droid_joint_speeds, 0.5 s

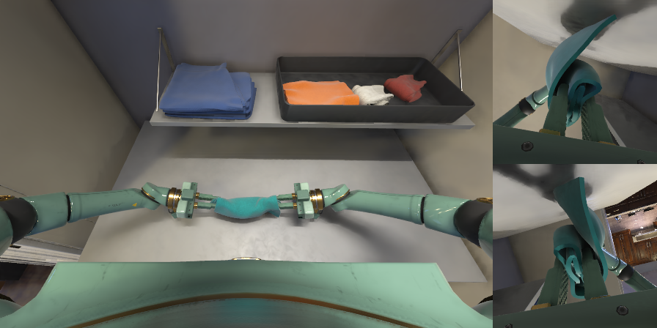R joints 44 46 -96 82 -18 48 32, 337 -96 89, 2 97 -25, -100 4 6, 16. L joints 45 46 -97 82 -19 50 32, 335 103 92, 0 -97 -25, 100 1 -7, 16. Torso joints 449. Base. Head 0 56. Camera 104 0 675, 56 0 -83, 0 -100 0

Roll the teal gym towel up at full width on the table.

[0.08, 0.06, -0.21, 0.21, 0.15, -0.36, 0.60, 0.90, 0.09, 0.07, -0.22, 0.22, 0.15, -0.36, 0.63, 0.91, 0.000, 0.000, 0.000, 0.000, 0.00, 0.00]
